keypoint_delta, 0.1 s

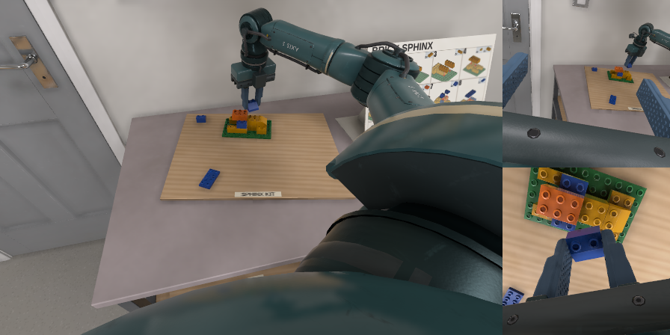R 1 371 616, -5 99 10, 89 0 45, 30. L -369 58 -44, 10 7 99, 99 5 -10, 110. Base. Head -44 47. Camera 493, 0 73 69, 100 0 0

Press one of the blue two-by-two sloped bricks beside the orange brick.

R488495496509500513498500491 L500500500 B500500500 E500500
